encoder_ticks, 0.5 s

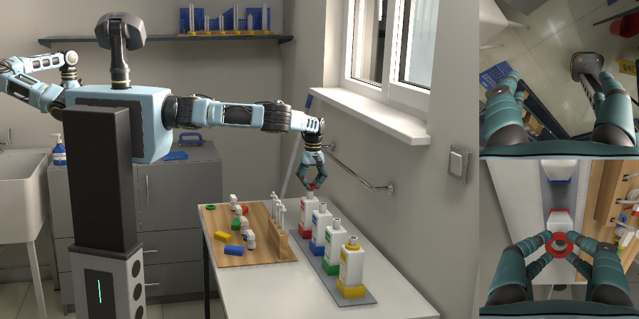R joints 71 93 -87 85 -87 74 54, 371 -580 215, 0 0 -100, -48 88 0, 18, tips 20 -17 129, 19 18 130, -19 18 129, -19 -17 130. L joints 28 112 -14 118 115 -95 111, 341 409 436, 0 0 -100, 0 -100 0, 112, tips 19 66 131, 19 -66 131, -19 -66 131, -19 66 131. Torso joints 832. Base. Camera -1424 -888 840, 91 30 -28, 31 -95 0
2852,3107,1063,3019,1053,2894,2657,18,20,-17,129,19,18,130,-19,18,129,-19,-17,130,2371,3323,1893,3387,3355,968,3307,112,19,66,131,19,-66,131,-19,-66,131,-19,66,131,832,0,0,2048

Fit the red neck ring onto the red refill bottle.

2848,3104,1060,3017,1051,2886,2658,4,18,-7,126,21,1,123,-17,1,123,-17,0,123,2371,3324,1893,3387,3355,968,3307,112,19,66,131,19,-66,131,-19,-66,131,-19,66,131,832,0,0,2048
